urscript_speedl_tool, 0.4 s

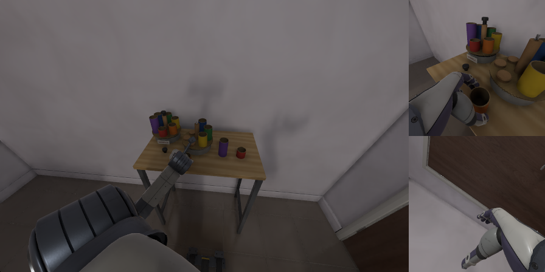R 502 176 123, 22 -11 97, 97 -5 -22, 96, tips 15 -12 123, 21 106 124, 4 106 125, -13 107 122, -28 104 102. L -101 541 520, 35 80 49, 81 0 -58, 68, tips 15 -5 124, 24 -88 125, 6 -88 125, -10 -40 66, -21 -39 59. Head 41 37. Camera 588, 0 60 80, 100 0 0

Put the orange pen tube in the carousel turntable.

speedl(in_tool([0.000, 0.000, 0.000, 0.00, 0.00, 0.00]), a=5) # right
rq_move(0) # right
set_thumb([0.000, 0.000, 0.000]) # right
set_index([0.000, 0.000, 0.000]) # right
set_middle([0.000, 0.000, 0.000]) # right
set_ring([0.000, 0.000, 0.000]) # right
set_little([0.000, 0.000, 0.000]) # right
speedl(in_tool([0.000, 0.000, 0.000, 0.00, 0.00, 0.00]), a=5) # left
rq_move(102) # left
set_thumb([0.000, -0.012, 0.000]) # left
set_index([0.000, 0.013, 0.000]) # left
set_middle([0.000, 0.013, 0.000]) # left
set_ring([0.000, 0.000, 0.000]) # left
set_little([0.000, 0.000, 0.000]) # left
set_head([0.00, 0.00])
